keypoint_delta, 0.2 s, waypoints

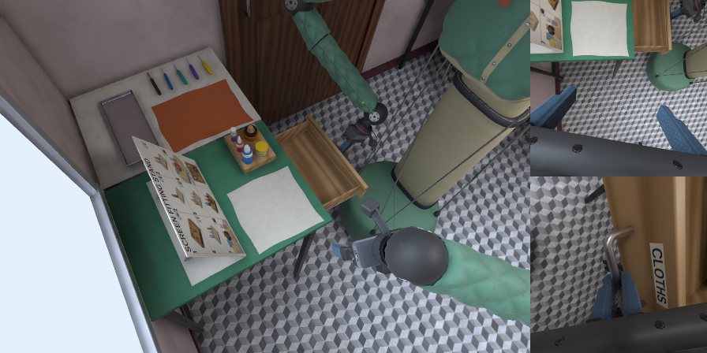R 314 1161 761, -50 82 -28, -71 -58 -41, 10. L 210 699 224, -10 91 39, 97 0 25, 110. Base. Camera 1880, 0 87 48, 100 0 0

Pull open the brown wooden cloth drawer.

R536500522495496495508507503 L501499501499500501499501500 B499500500
